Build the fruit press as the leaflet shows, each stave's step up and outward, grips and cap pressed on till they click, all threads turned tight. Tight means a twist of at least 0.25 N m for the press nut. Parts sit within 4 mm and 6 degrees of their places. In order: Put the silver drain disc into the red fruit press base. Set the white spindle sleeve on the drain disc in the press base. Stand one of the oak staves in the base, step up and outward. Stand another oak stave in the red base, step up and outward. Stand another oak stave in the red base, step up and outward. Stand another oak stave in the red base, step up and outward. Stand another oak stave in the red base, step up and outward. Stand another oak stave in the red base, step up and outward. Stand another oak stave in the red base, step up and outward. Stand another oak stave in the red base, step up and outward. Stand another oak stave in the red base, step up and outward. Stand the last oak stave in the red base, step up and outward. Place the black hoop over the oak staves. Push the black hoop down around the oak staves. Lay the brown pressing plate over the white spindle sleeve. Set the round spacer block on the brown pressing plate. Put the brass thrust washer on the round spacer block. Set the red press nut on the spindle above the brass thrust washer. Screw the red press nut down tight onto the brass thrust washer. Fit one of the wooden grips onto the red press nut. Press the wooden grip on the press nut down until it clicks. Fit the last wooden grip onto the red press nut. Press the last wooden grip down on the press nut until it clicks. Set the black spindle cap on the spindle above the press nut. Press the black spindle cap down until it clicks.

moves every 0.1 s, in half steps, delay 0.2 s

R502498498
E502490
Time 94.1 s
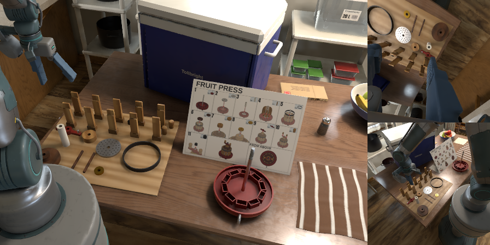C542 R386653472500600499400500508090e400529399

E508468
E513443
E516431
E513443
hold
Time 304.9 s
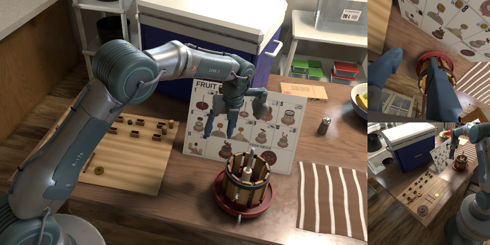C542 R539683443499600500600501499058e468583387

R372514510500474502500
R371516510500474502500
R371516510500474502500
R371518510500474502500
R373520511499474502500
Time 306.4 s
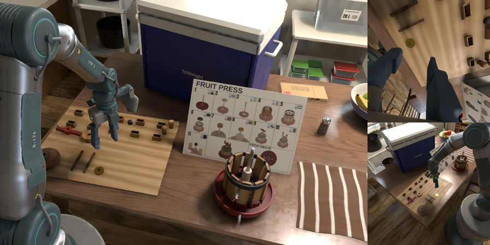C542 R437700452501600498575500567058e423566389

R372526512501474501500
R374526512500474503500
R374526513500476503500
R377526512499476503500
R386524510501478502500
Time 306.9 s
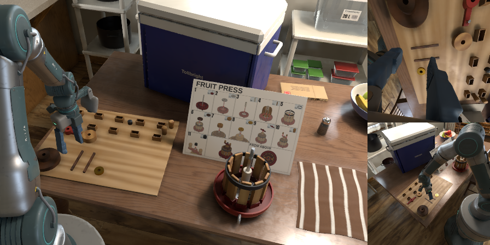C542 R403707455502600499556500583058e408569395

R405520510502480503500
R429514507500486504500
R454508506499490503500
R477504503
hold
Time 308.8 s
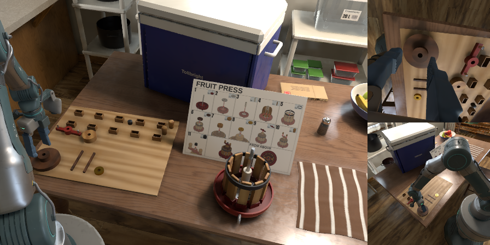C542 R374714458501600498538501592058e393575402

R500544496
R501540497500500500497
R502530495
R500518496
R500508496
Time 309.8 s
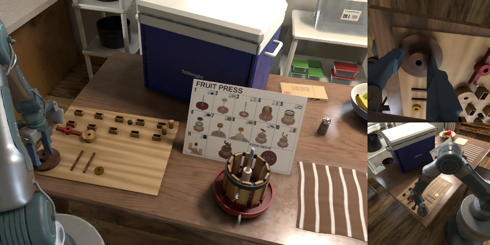C542 R374725457501600499538501592055e391581408

R502496499500500500490
R502496499500500500490
R504498498500502500490
R501498497
hold
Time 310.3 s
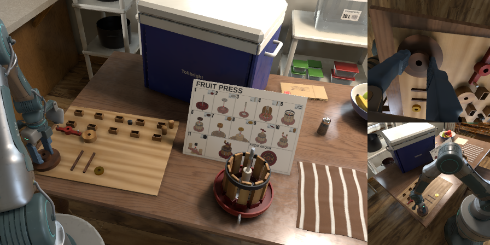C542 R374725457500600499538501592042e391581408

hold
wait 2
R507476497
R517454495500502500500
R544438490500508500500
R573434482500516500500
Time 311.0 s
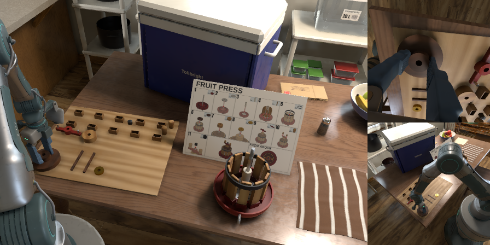C542 R374725457500600499539501592042e391580407

R596434478500522500500
R609438472500524500500
R615444473499524498500
R619446472499526498500
R619448473499526498500
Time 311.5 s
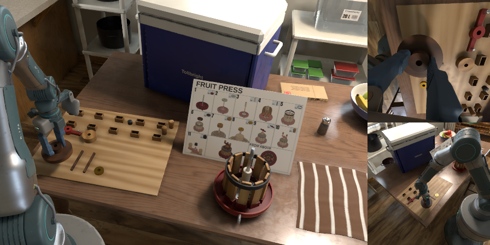C542 R393708453499600500552500585042e404569394

R621450472499526498500
R621452470499526498500
R622452470499526499500
R622454472500526497500
R622456473500526497500
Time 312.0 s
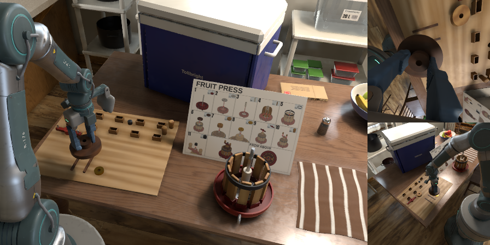C542 R424695446498600500570501571042e418561381

R622458471500526497500
R622456471498526499500
R621458471498528499500
R621460471498528496500
R623460471497526496500
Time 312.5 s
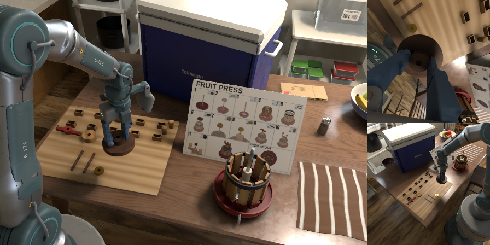C542 R456684439498600500585501553042e426559372

R623460470499526497500
R624462470499526497500
R624464471499528497500
R624464472499528497500
R623466470501526498500
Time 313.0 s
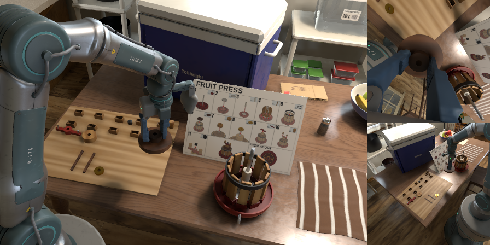C542 R487674432498600500595502530042e436560369

R623468470500526498500
R624468469498528498500
R624470471498528498500
R624472471500526498500
R622476469500526498500
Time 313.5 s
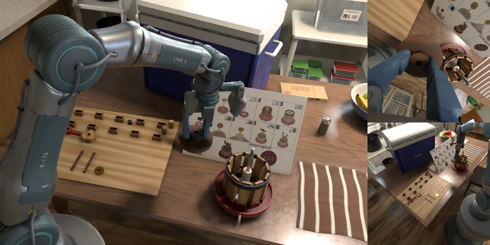C542 R520666424498600500600502506042e451565371

R619480469500526498500
R606490474500524498500
R588498478500520498500
R562508483500514498500
R539512490500510498500
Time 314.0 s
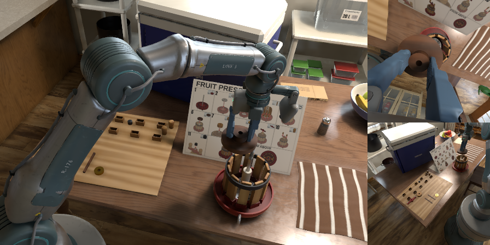C542 R551661417498600501598502483042e470577373

R515510494
hold
R498496499
hold
hold
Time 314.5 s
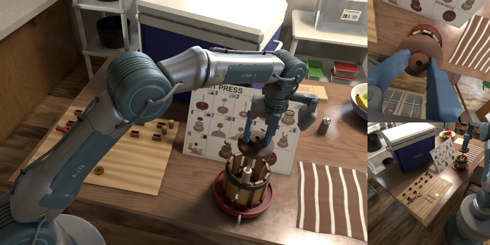C542 R561664415499600500597501475042e478583373

hold
hold
R493496498
hold
R493496498
hold
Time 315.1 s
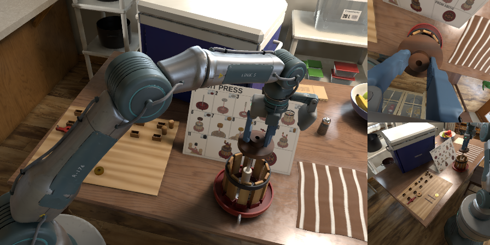C542 R561664415499600500597501475042e477583373

R498496499
hold
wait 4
R497506497
R495516497
R495518497498500501500
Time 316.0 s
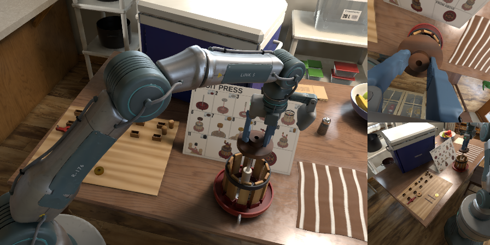C542 R561664415499600500597501475042e477583373

R498514499
R498506499
hold
hold
R498512499
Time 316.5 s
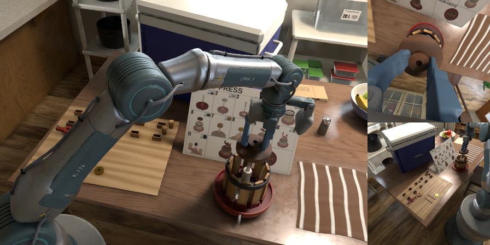C542 R561668415499600499597501475042e478584374

R498528499
R498538499
R497538497
R497534497
R498522499
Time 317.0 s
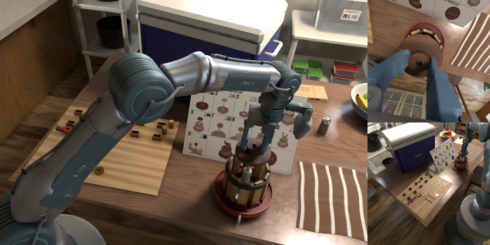C542 R561673415499600499597501475042e479585374

R498508499
hold
hold
R498496499
hold
R498506499
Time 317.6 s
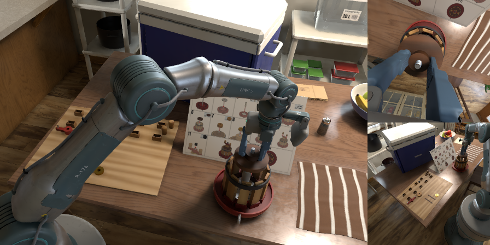C542 R560679415499600499597501475042e480586375

R498524499
R498540499
R497548497
R497544497
R497530497
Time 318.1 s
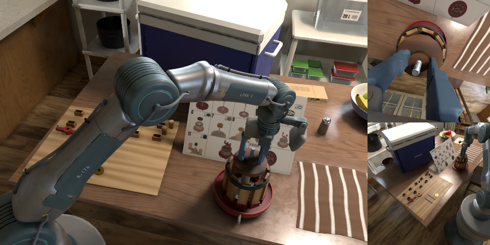C542 R560686415499600499597501475042e481587375

R498516499
hold
hold
hold
R498496499502500499514
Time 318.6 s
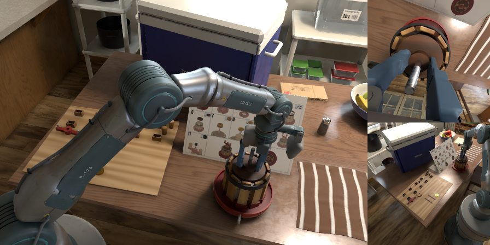C542 R560692415499600499597501475042e483590376

hold
R497496497500500500500
hold
R498494499
R499478498
R501454498
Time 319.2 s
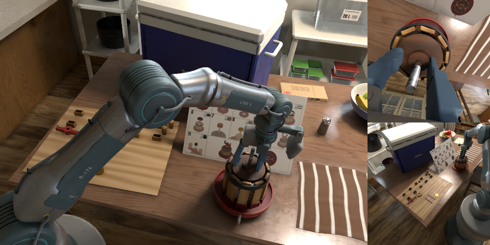C542 R560692415499600500597501475056e483589376

R501424498
R499400498
R498388499
R496392499500500500514
R485414506500498500500
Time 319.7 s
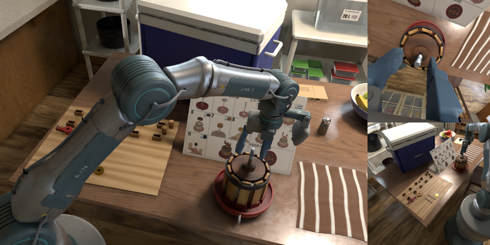C542 R561675415499600500597501475056e480586374

R469438514500494500500
R441468528500490500500
R419488538501486498500
R400508547502484498500
R390518552502482500500
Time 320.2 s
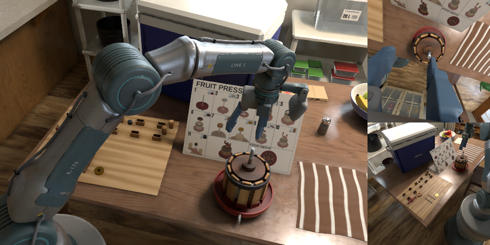C542 R553659419499600500598501480070e472579374

R387528553500480500500
R390532552500480500500
R390534552502480500500
R390536552502482500500
R391538552502482500500
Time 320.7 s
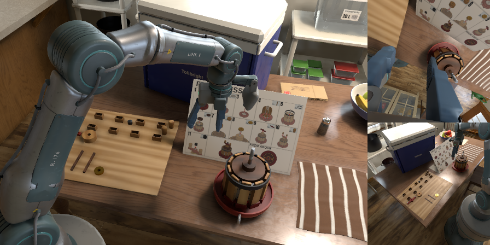C542 R524666433501600500600499497070e456569376

R391540552502480498500
R391542551502480498500
R391542551502482500500
R393542551502482500500
R393544552502482500500
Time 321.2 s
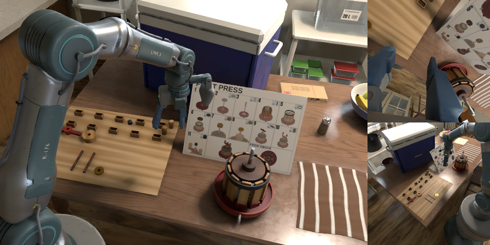C542 R496677447503600501599497515070e444566380

R392546553500482500500
R394546552500482498500
R394546551502482499500
R393546550502480501500
R394548551502480501500
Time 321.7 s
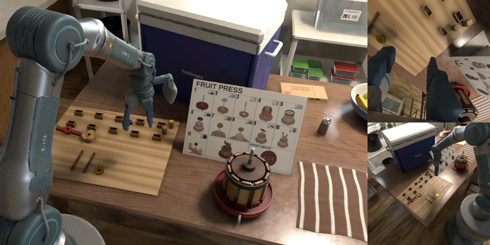C542 R468690461505600502595495531070e435568389

R395550552503482499500
R394548551501482498500
R395548551501482498500
R396550551502482501500
R398550549502482501500
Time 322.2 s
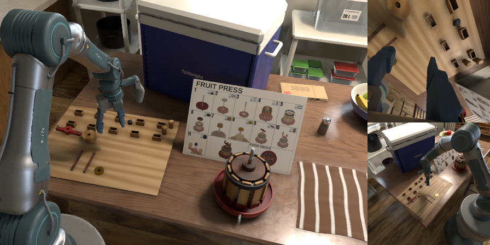C542 R441703474506600503588493547070e425573401

R406544545501484498500
R419538539501486498500
R442528529502490501500
R463518518502494501500
R482506507502496501500
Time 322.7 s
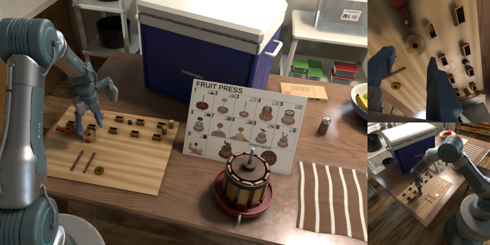C542 R418714485508600503581492558070e413583414

R494500501
hold
hold
hold
hold
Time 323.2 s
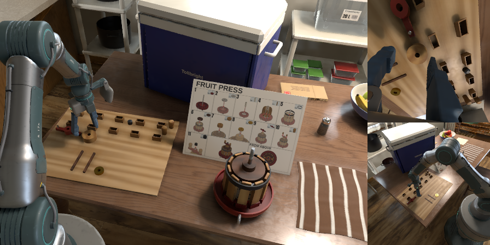C542 R413717487507600504579492561070e411586416

R506498499
hold
hold
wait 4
R500516497
R497536498
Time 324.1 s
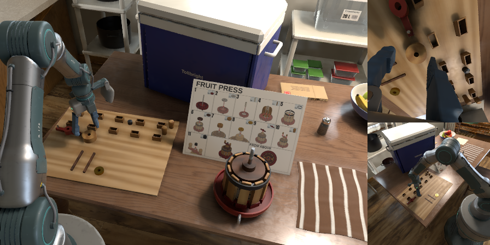C542 R414717488507600504579492561070e411586416

R497550498
R500548497500500500497
R500536497
R498520496
R498508496
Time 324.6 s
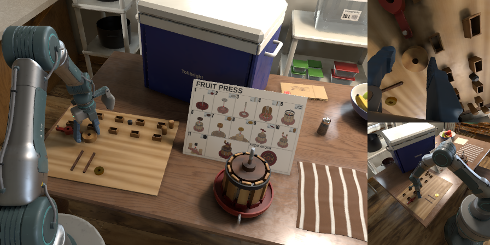C542 R413727487507600504579492561068e411591421

hold
hold
R501498498500500500460
R501498498500500500460
R501496498500500500460
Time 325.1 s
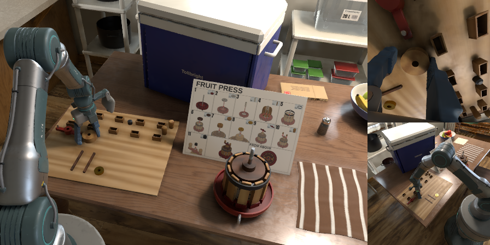C542 R413729487507600504579492561063e411593422

R501496498500500500490
R500498500500500500490
R498498499500500500490
hold
hold
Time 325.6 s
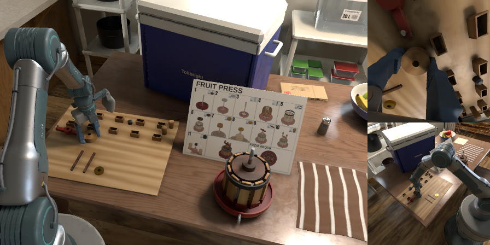C542 R413729487507600504579493561054e411593422

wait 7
R502476497503502500500
R510450493503504500500
R534428481500508500500
R561424468499514502500
R582424458499520502500
